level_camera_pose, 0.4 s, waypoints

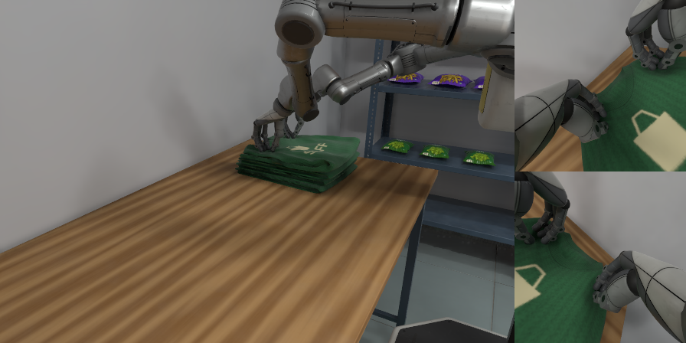R 123 390 1376, 0 100 0, -93 0 36, 3, tips 18 44 132, 24 61 134, 6 65 135, -11 61 131. L 41 391 1231, 0 100 0, 74 0 -67, 9, tips 17 -40 133, 24 -64 134, 6 -67 134, -11 -64 132. Base. Camera 475, 0 36 93, 100 0 0
R531598594500600500407500536003t500500500i500500500m500500500r500500500 L510598558500600500574500433009t500500500i500500500m500500500r500500500 B500500500

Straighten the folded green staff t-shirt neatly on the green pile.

R531598594500600500407500536011t499494502i500503502m500501500 L510598558500600500574500433008t500500501i500500501m500501501r500502500
